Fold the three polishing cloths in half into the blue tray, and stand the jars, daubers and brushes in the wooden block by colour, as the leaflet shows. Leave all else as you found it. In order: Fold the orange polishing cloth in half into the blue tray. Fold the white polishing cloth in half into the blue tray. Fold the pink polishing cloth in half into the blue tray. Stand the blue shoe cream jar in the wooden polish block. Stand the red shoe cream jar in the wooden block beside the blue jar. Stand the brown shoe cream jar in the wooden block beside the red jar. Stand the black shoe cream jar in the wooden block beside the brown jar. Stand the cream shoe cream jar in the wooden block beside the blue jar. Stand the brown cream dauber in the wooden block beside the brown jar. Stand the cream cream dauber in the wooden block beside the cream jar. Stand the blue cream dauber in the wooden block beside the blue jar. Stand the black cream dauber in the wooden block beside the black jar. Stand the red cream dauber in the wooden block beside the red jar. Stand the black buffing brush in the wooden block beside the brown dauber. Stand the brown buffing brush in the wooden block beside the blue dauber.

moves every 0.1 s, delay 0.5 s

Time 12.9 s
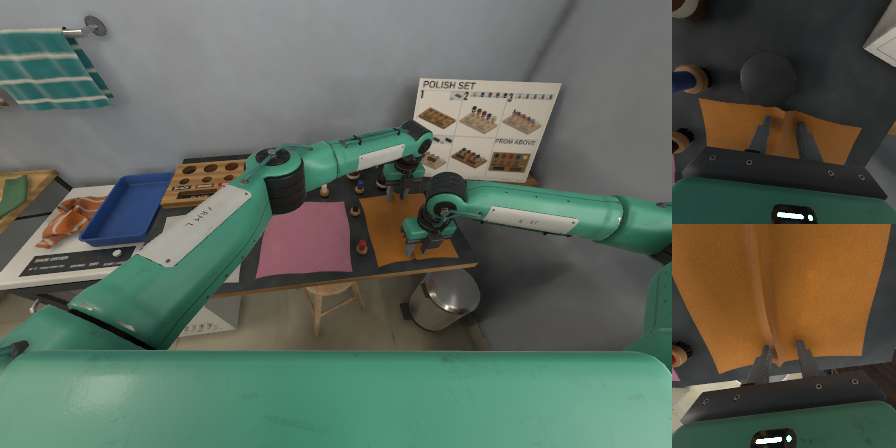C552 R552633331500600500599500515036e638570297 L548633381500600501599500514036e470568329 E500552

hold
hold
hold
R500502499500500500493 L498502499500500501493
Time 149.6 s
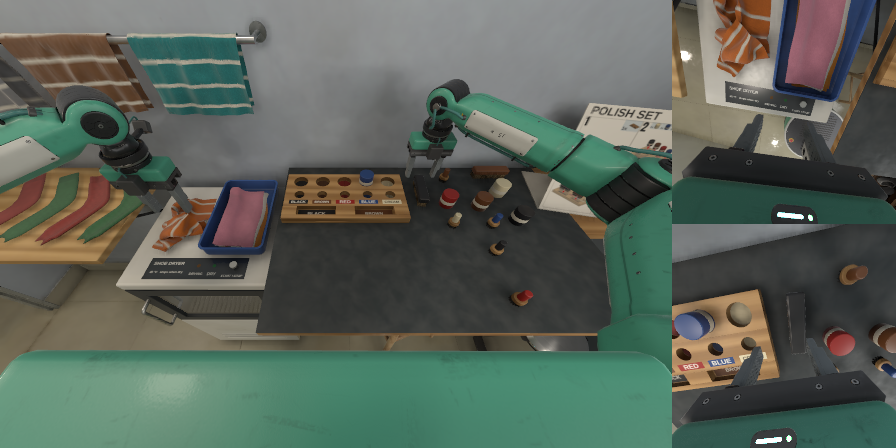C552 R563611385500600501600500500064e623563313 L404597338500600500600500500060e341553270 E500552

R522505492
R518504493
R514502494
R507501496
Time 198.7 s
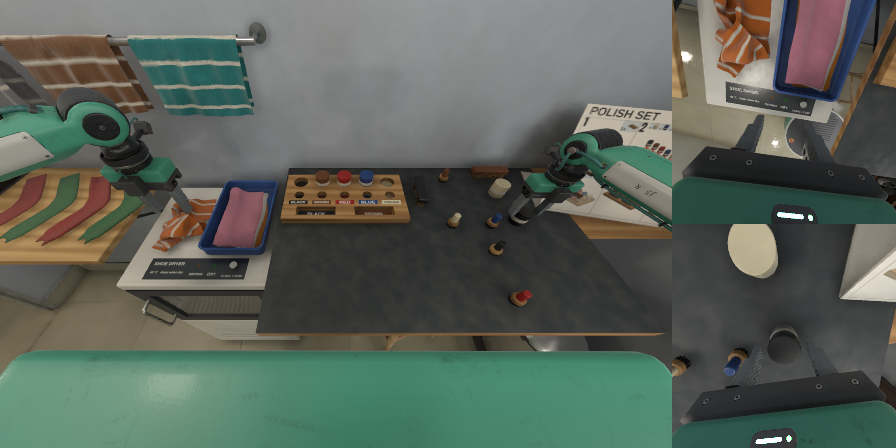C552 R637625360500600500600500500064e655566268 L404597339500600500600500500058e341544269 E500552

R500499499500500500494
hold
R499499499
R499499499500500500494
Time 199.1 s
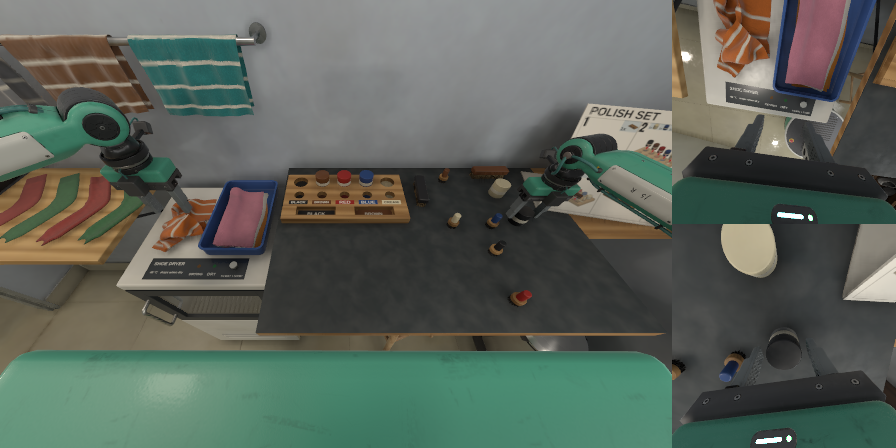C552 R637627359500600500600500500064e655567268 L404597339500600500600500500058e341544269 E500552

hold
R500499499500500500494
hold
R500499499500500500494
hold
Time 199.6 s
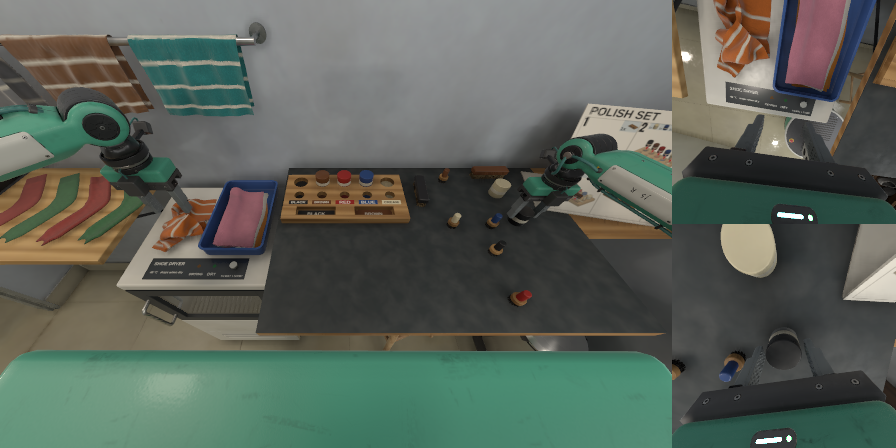C552 R637627359500600500600500500058e655567268 L404597339500600500600500500058e341544269 E500552

R500499499500500500494
hold
hold
R499494499
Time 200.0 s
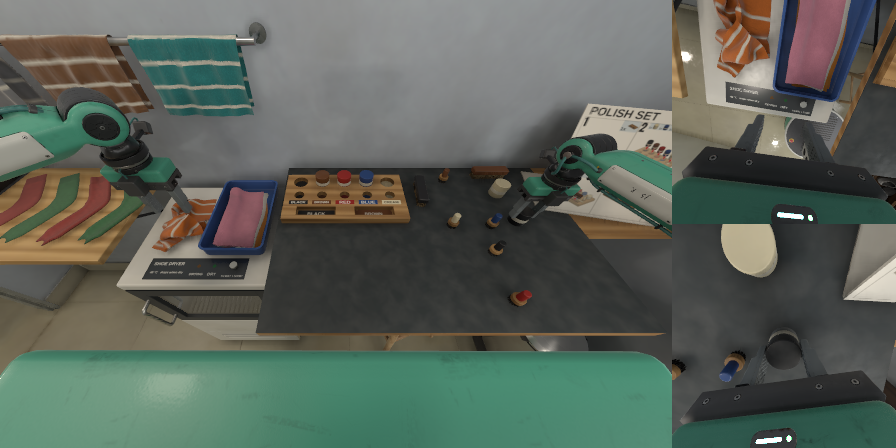C552 R637627359500600500600500500046e654567268 L404597339500600500600500500058e341544269 E500552

R499488499
R498483499
R497480499
R496477499
R494476500
R483474506
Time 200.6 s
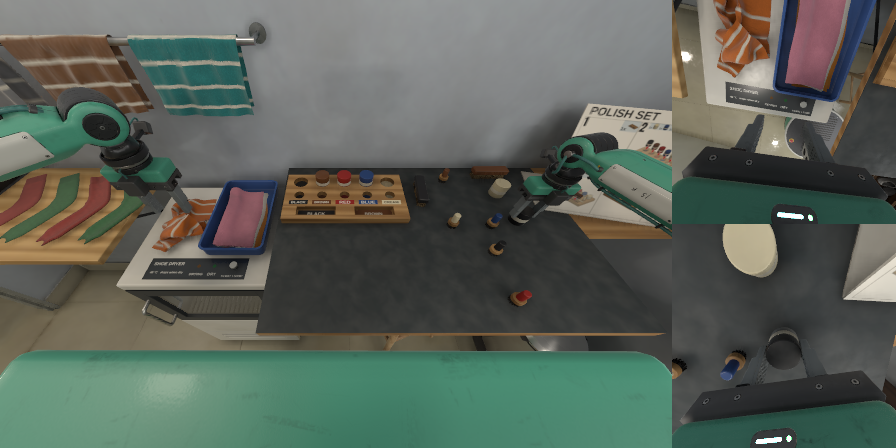C552 R637627359500600500600500500045e654567268 L404597339500600500600500500058e341544269 E500552

R472473511
R466482511
R464492509
R464498508e491500520
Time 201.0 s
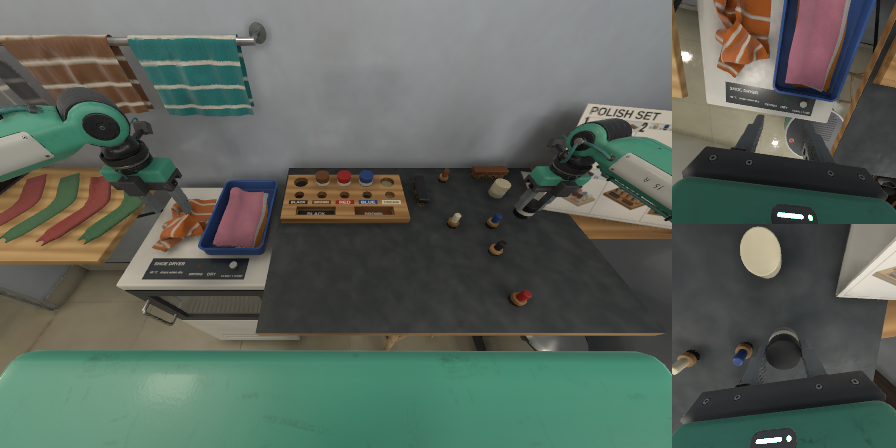C552 R635618359500600500600500500045e655565268 L404597339500600500600500500058e341544269 E500552

R464499507e490500521
R461499506e488506522
R459500506e487506523
R459500507
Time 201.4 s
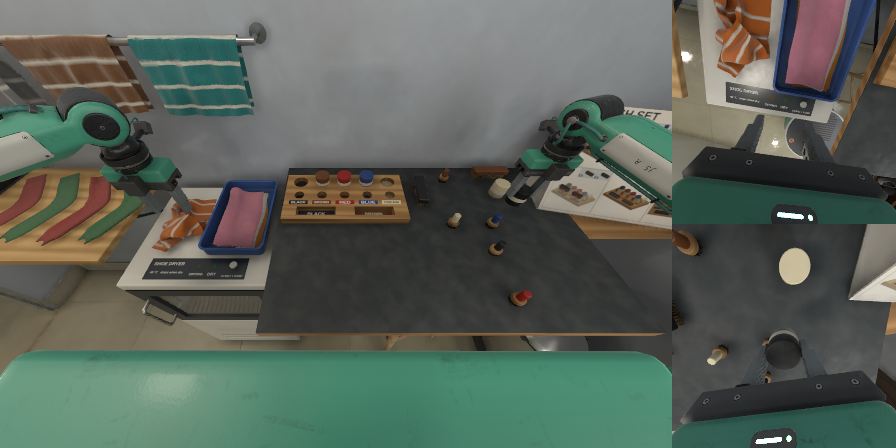C552 R623609364500600500600500500045e652565274 L404597339500600500600500500058e341544269 E500552

R459499506
R458499505
R457499505
R457499505
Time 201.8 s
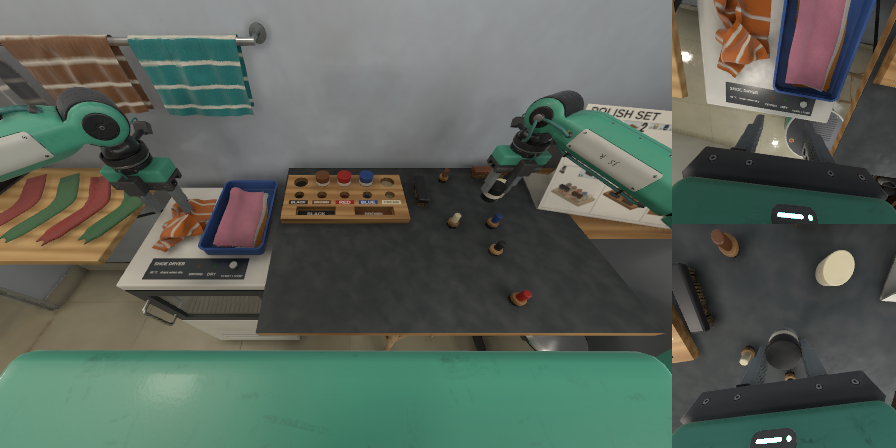C552 R607609367500600500600500500045e648566283 L404597339500600500600500500058e341544269 E500552

R457499505
R456500505
R457500504
R457499504
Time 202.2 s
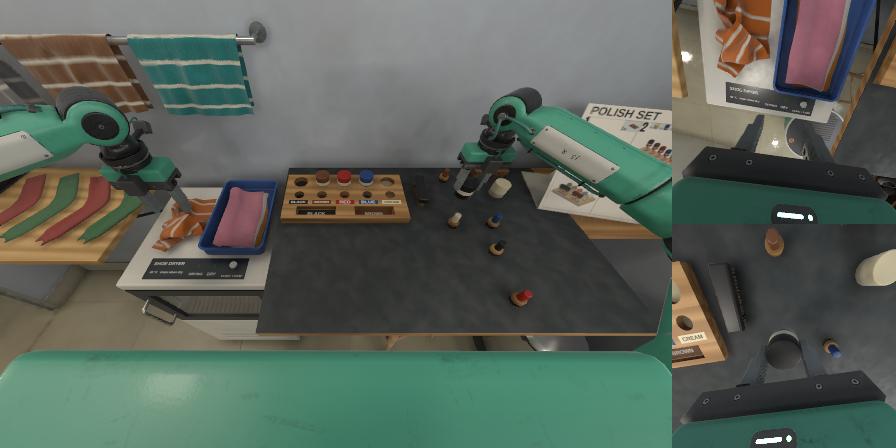C552 R591609370500600500600500500045e642568293 L404597339500600500600500500058e341544268 E500552

R458499504
R458499504
R459499504
R459500503
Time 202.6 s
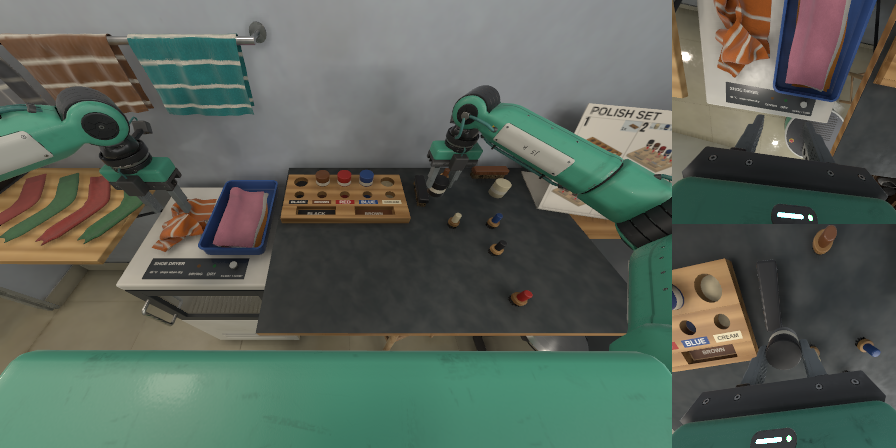C552 R570609373500600500600500500045e633570303 L404597339500600500600500500058e341544268 E500552

R459500503
R459500503
R459500502
R458501501
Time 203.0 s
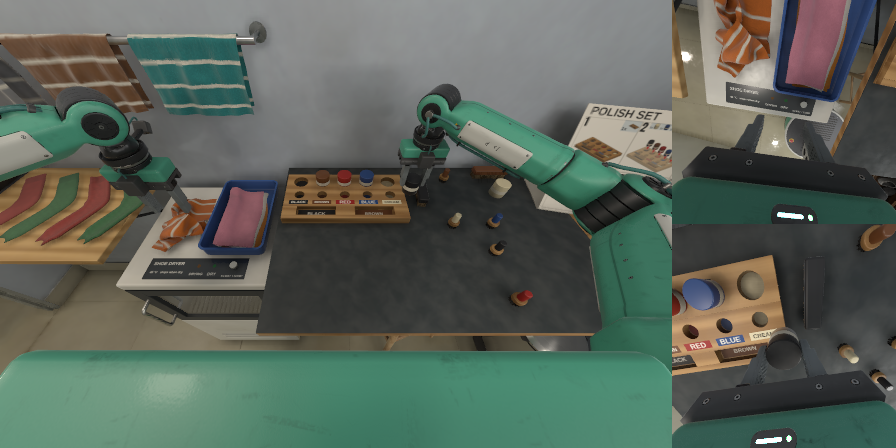C552 R551609375500600500600500500045e622571313 L404597338500600500600500500058e341544268 E500552

R458501502
R460501502
R459501502
R459502502
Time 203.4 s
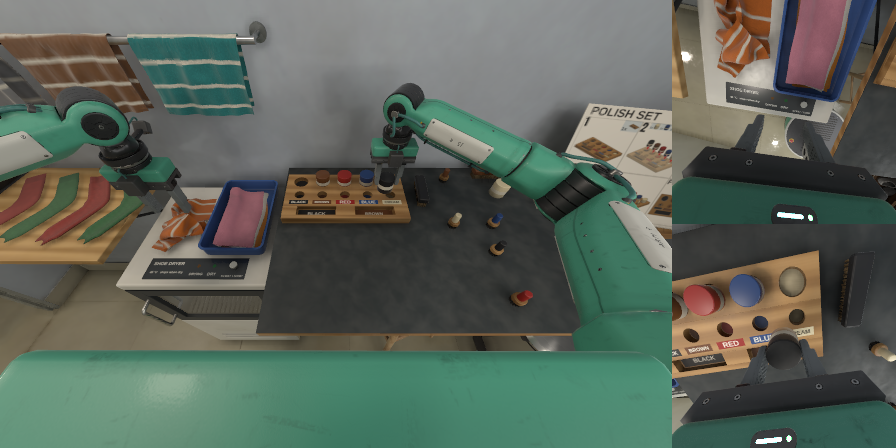C552 R533610377500600500600500500045e609571322 L404597338500600500600500500058e342544268 E500552

R460502502
R460502502
R461502503
R462502505
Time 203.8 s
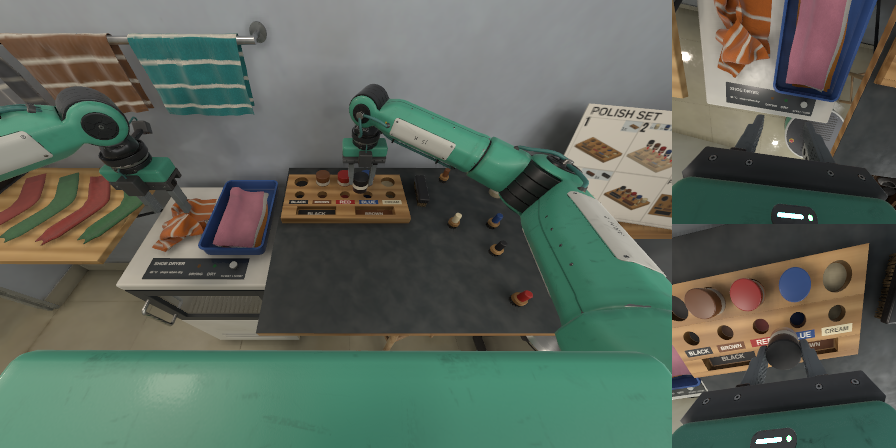C552 R514611378500600500600500500045e594572329 L404597338500600500600500500058e342544268 E500552

R462502506
R460503510
R459504515
R465505519
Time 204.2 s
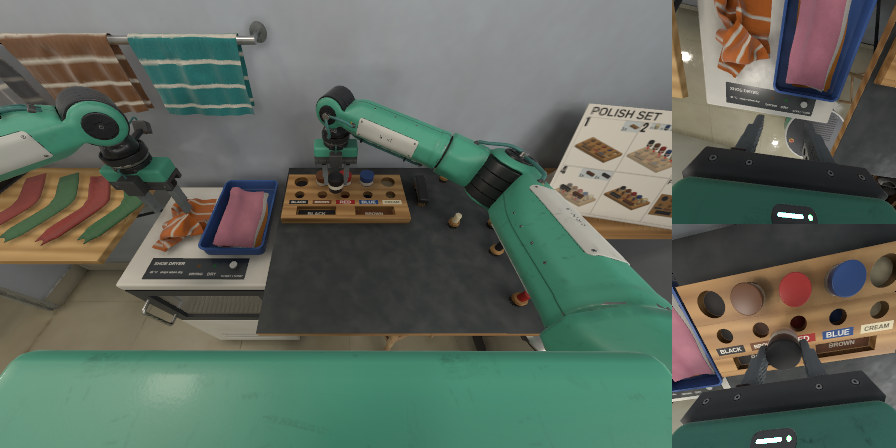C552 R496613379500600499600500500045e578571333 L404597338500600500600500500058e342544268 E500552

R474506520
R486504520
R496503519
R501502516
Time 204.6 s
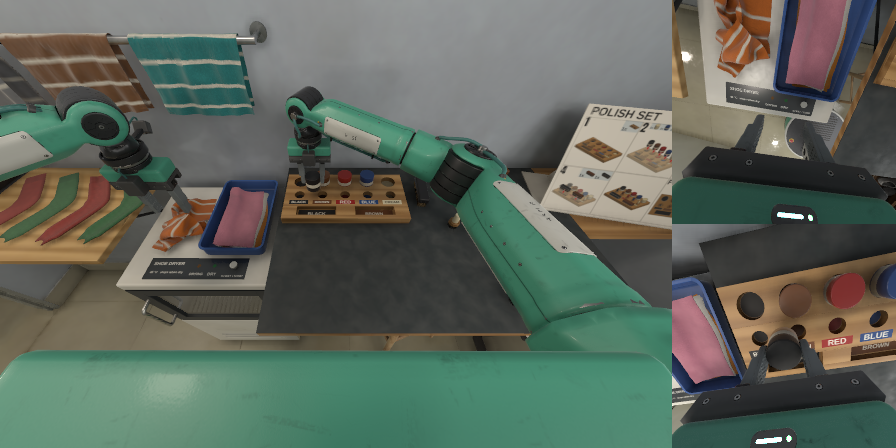C552 R478614384500600499600500500045e560570335 L404597338500600500600500500058e342544268 E500552

R501502511501500500500
R500500506
R501499501
hold
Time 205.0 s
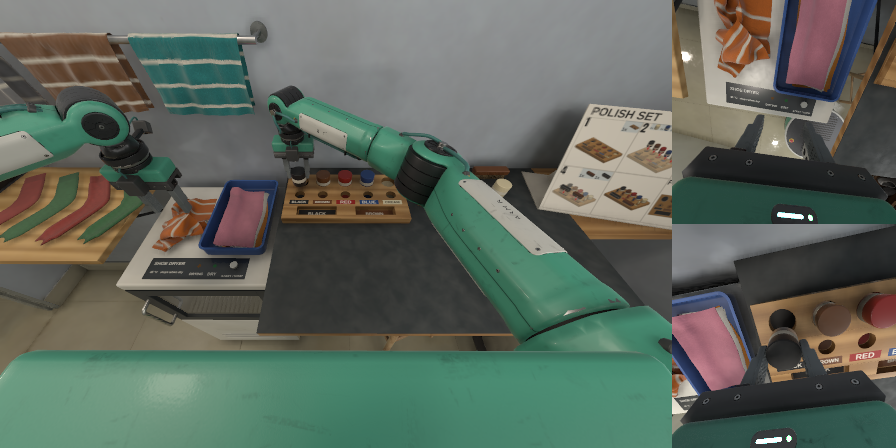C552 R468617393500600499600500500045e542567333 L404597338500600500600500500058e342544268 E500552

hold
hold
hold
R502499498
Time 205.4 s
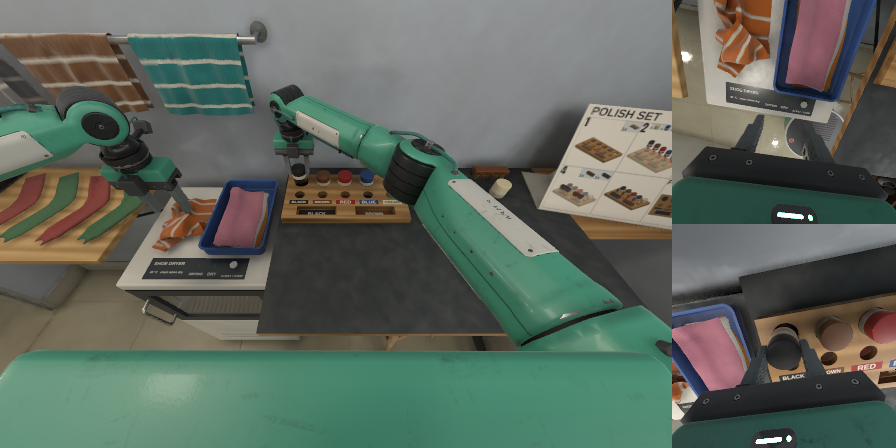C552 R468618397500600500600500500045e535566332 L404597338500600500600500500058e342544268 E500552

R503499498
R503498498
R502498498
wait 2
R501500498
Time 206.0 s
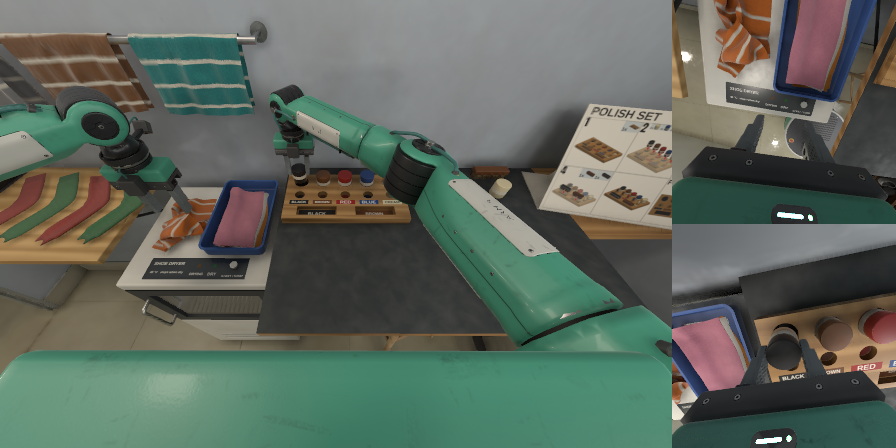C552 R468618397500600500600500500045e536566332 L404597338500600500600500500058e342544268 E500552

R502502498
R502504499
R502504499
R501504498
R502503498
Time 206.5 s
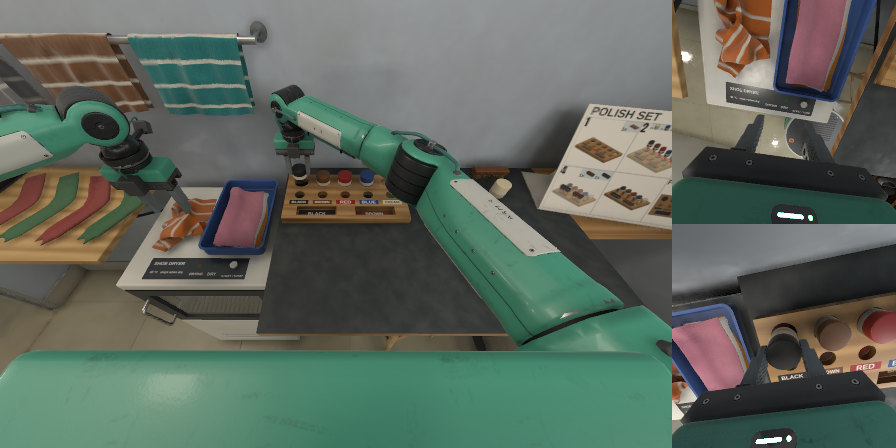C552 R469618397500600500600500500045e536566332 L404597338500600500600500500058e342544268 E500552

R502503498
R501502498
hold
R501499498
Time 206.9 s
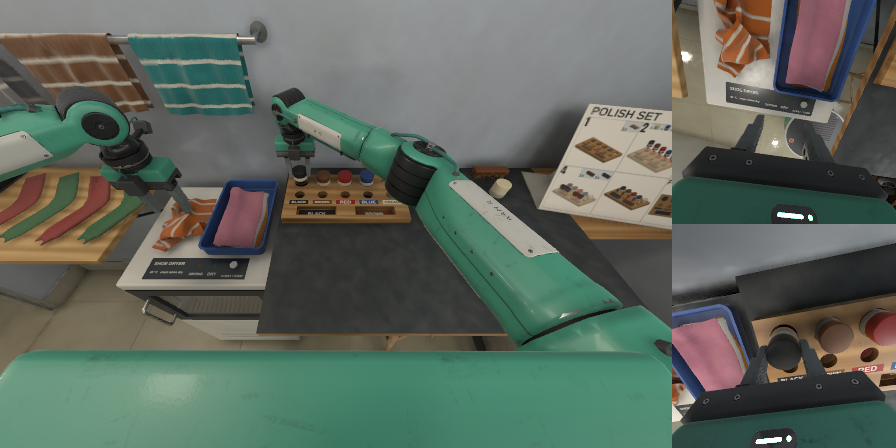C552 R469620397500600500600500500045e536567332 L404597338500600500600500500058e342544268 E500552

hold
hold
R501500498
R501501498
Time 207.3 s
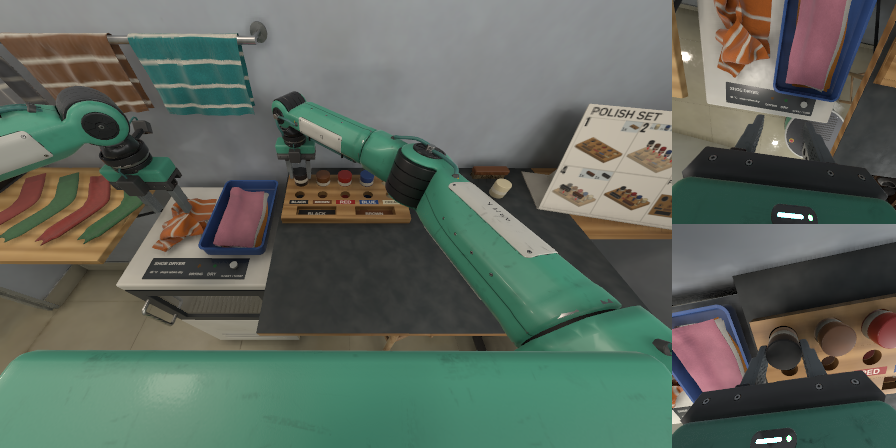C552 R469622397500600500600500500045e537568332 L404597338500600500600500500058e342544268 E500552

R501502498
R501503498
R501503498
R501503498
R501503498
R501502498
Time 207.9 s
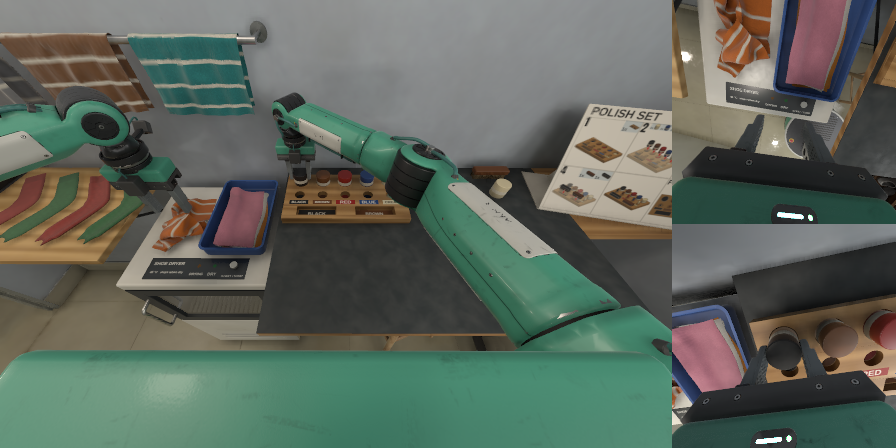C552 R469623397500600500600500500045e537568332 L404597338500600500600500500058e342544268 E500552

hold
hold
R501501498500500500512
hold
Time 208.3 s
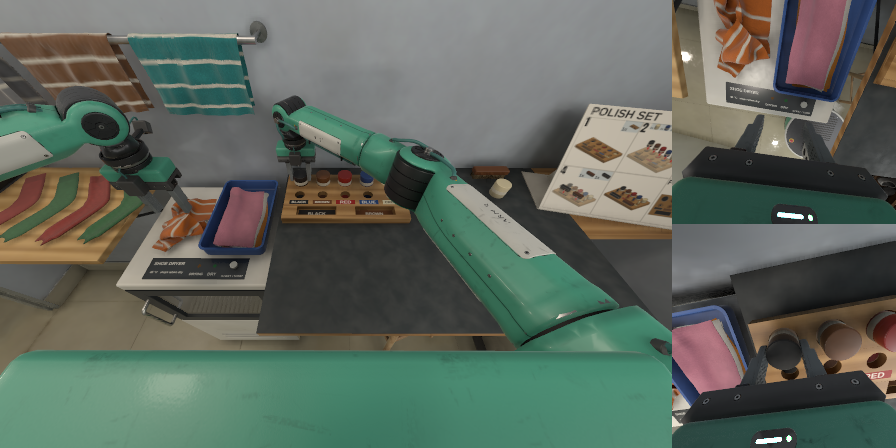C552 R469625397500600500600500500045e536569332 L404597338500600500600500500058e342544268 E500552

hold
hold
hold
hold
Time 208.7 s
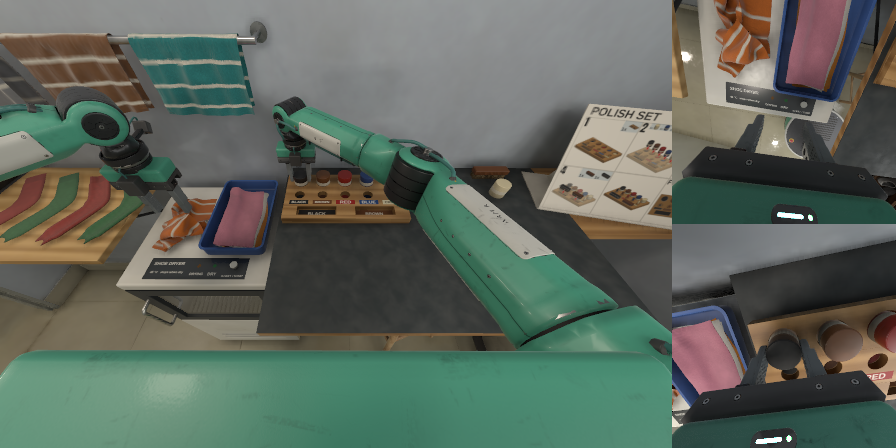C552 R469625397500600500600500500045e536569332 L404597338500600500600500500058e342544268 E500552

R502492499
R502485499
R501481498
R502481498
R510483496
R520486492500500500503e524502505
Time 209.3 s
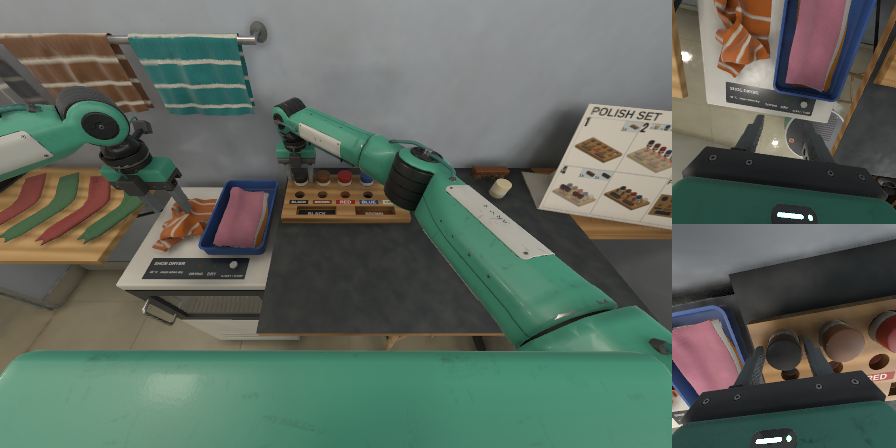C552 R469625397500600500600500500057e536569332 L404597338500600500600500500058e342544268 E500552

R535488489e542507506
R547489486
R552492487
R550494490
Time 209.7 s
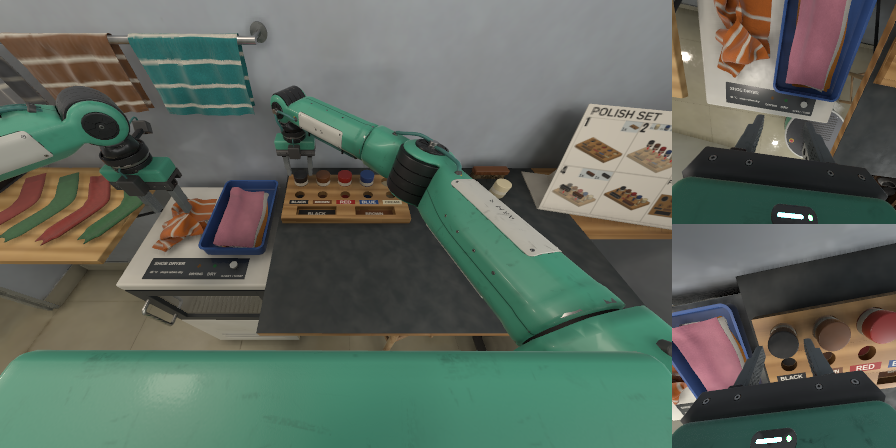C552 R470618397500600500600500500057e537566332 L404597338500600500600500500058e342544268 E500552

R547497493
R546498495
R547498496
R547498496
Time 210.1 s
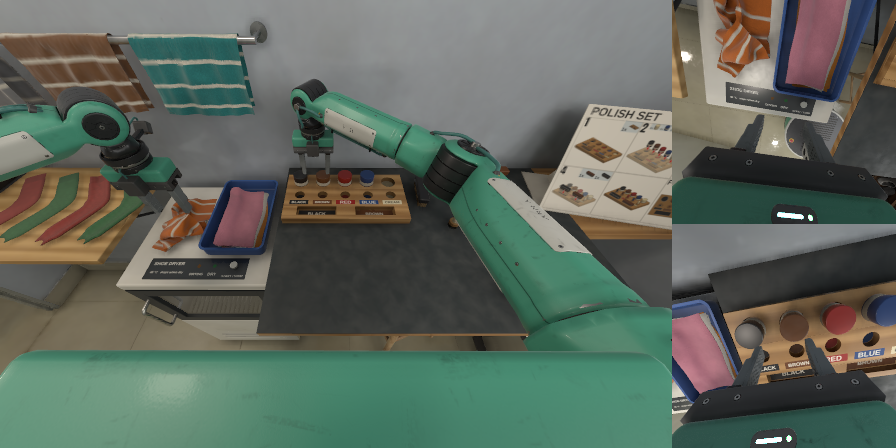C552 R485613392500600501600500500060e556568335 L404597338500600500600500500058e342544268 E500552

R547499496
R548499496e535505488
R548498496
R549498497
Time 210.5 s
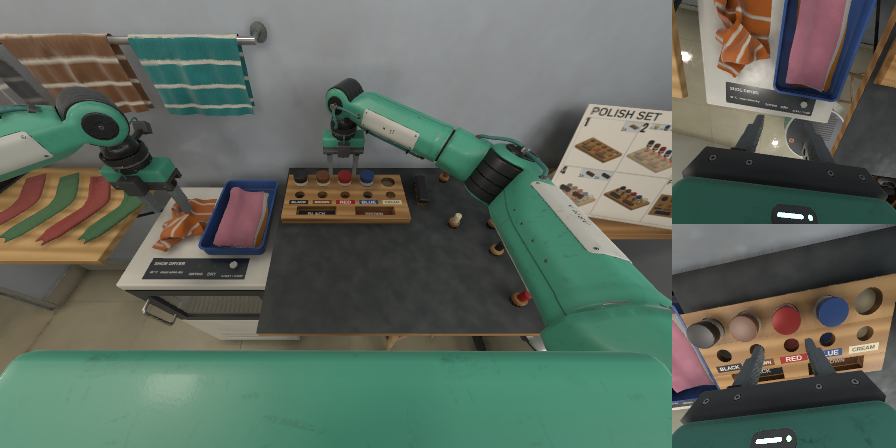C552 R506612390500600501600500500060e578569334 L404597338500600500600500500058e342544268 E500552

R549499497
R549499497499500500503
R548499497
R547499497
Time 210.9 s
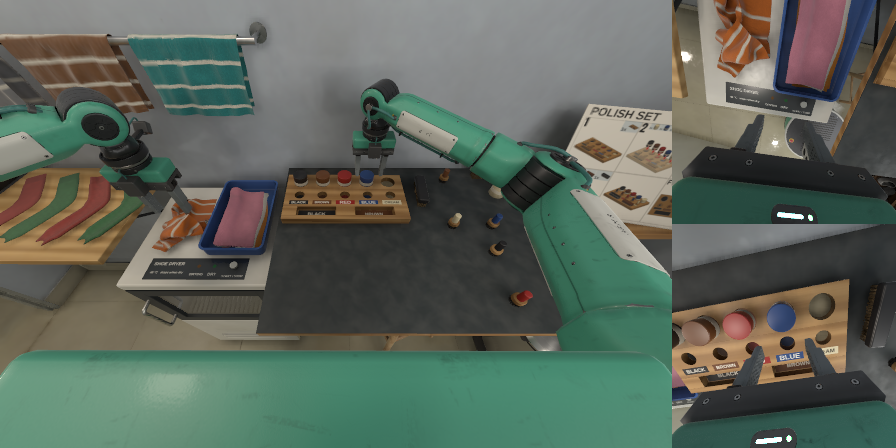C552 R526612389500600501600500500060e595570329 L404598338500600500600500500058e342544268 E500552

R547499497
R547498498
R546498498
R544499498
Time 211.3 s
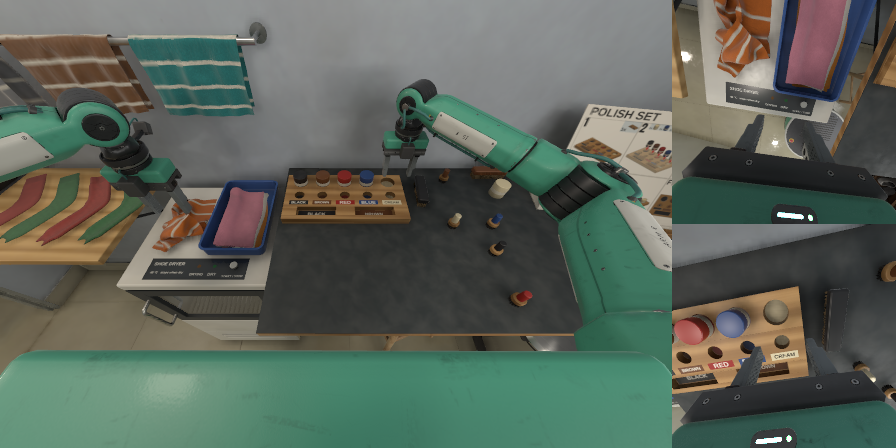C552 R547612388500600500600500500063e610570322 L404598338500600500600500500058e341544268 E500552

R544499498
R543499498
R542499498
R540499499
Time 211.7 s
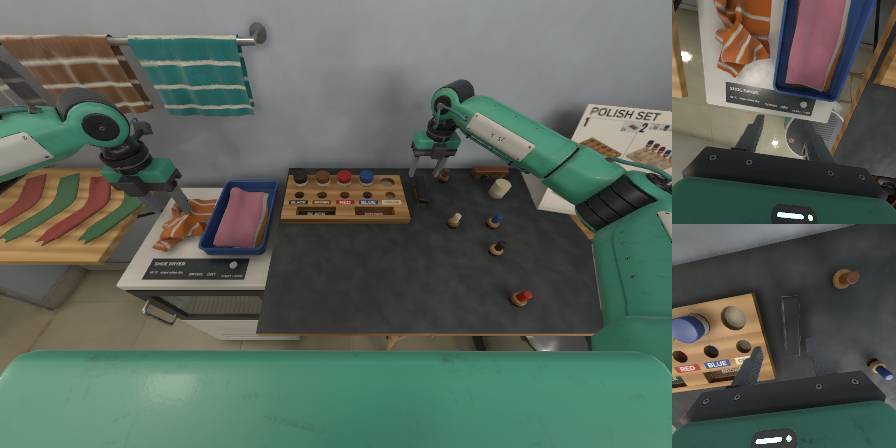C552 R567611387500600500600500500063e622569314 L404598338500600500600500500058e341544268 E500552

R539499499
R537500499
R536500499
R536500499
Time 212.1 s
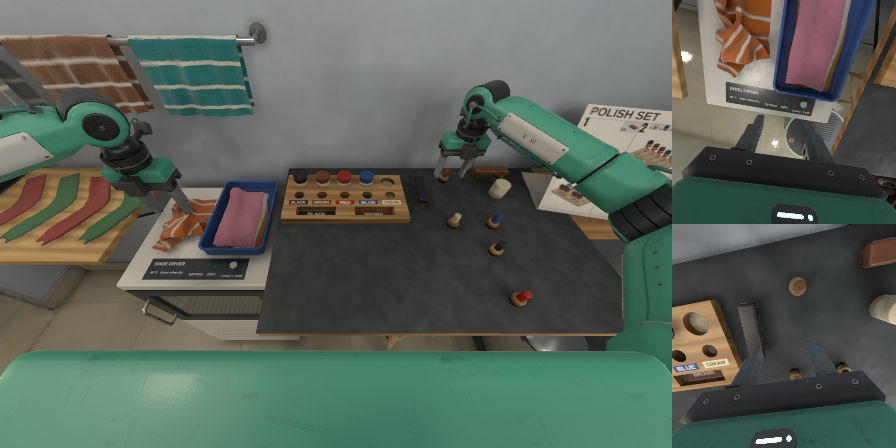C552 R586611387499600500600501500063e631568306 L404598338500600500600500500058e341544268 E500552

R536502500
R536504501
R534505502
R533505503
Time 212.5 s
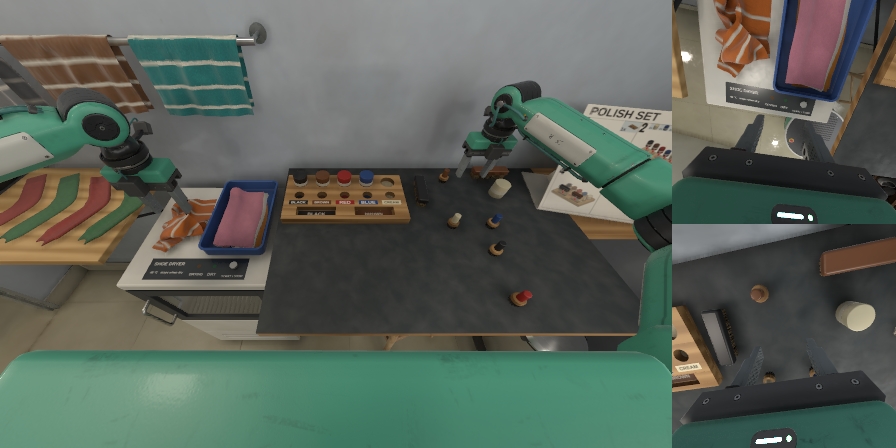C552 R603612387499600500600501500063e636567300 L404598339500600500600500500058e341544268 E500552

R531505503
R527505502
R520504501e501482501
R511502500e502466501
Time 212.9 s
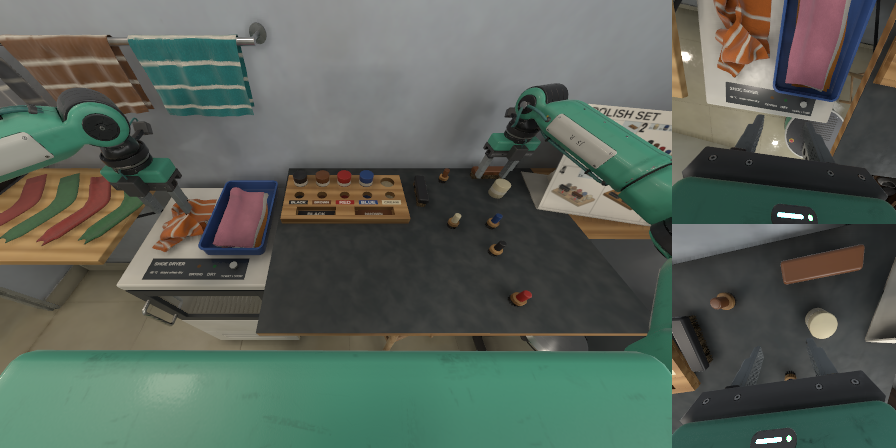C552 R619613387499600500600501500063e639567297 L404598339500600500600500500058e341544268 E500552

R505498499e500477502
Re499493501
hold
hold
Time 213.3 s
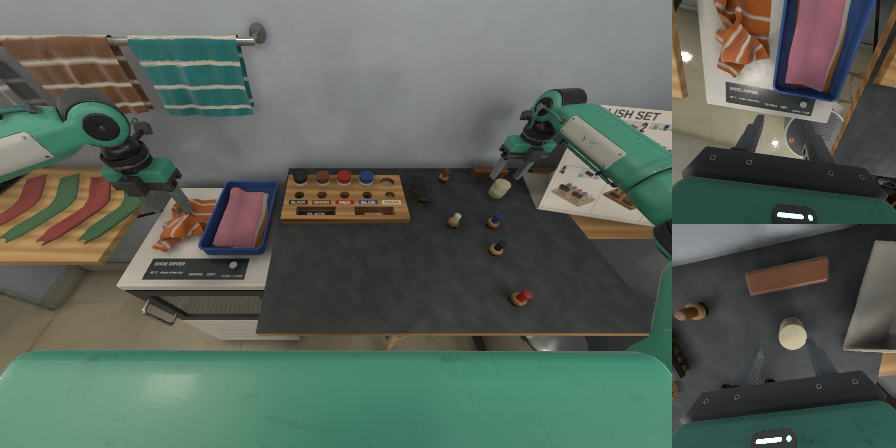C552 R631616389499600500600501500063e640567296 L404598339500600500600500500058e341544268 E500552

R500500499500503499500
R499502498500505499500
R499503498500507500500
R499504499501508500500
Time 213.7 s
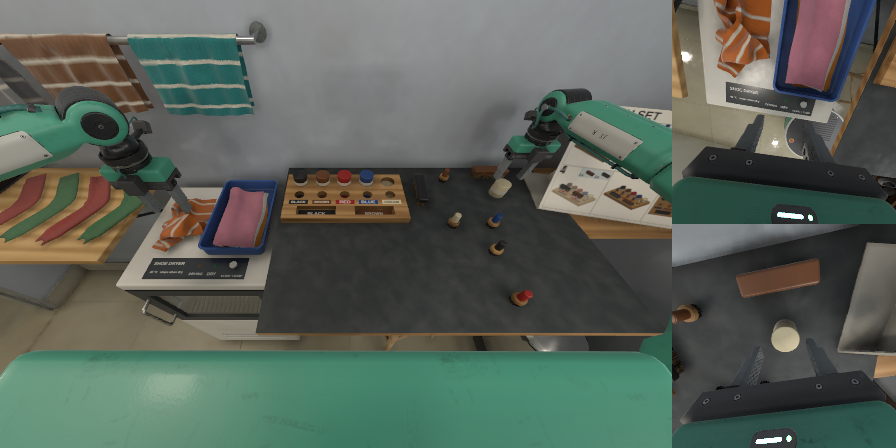C552 R634615389500600500600500500063e641556296 L404597339500600501600500500058e341543268 E500552

R499505499501508500500
R499505498500508500500
R500505498500506500500
R500506498500505500500
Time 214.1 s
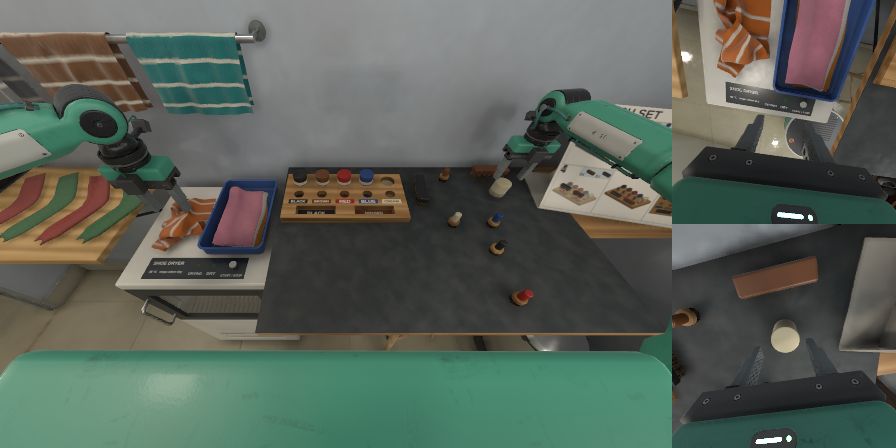C552 R633616389500600500600500495063e641556296 L404596339500600501600500500058e341544268 E500552

R500508499500504500500
R499509499500503500500
R499510499500502500500
R500509499
